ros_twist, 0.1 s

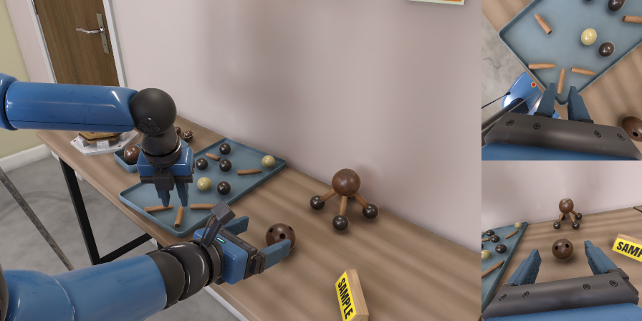R 409 -52 867, 92 25 -29, 26 -97 0, 85. L 327 138 870, 15 23 -96, 84 -54 0, 27. Base. Camera 116 -488 1327, 44 75 -50, 85 -52 -4

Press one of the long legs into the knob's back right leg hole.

right_twist: {linear: {x: 0.086, y: 0.024, z: -0.064}, angular: {x: 0.00, y: 0.04, z: 0.00}}
right_gripper: {position: 0.079}
left_twist: {linear: {x: 0.004, y: 0.006, z: -0.082}, angular: {x: 0.00, y: 0.00, z: 0.00}}
left_gripper: {position: 0.027}
cmd_vel: {linear: {x: 0.000, y: 0.000}, angular: {z: 0.00}}
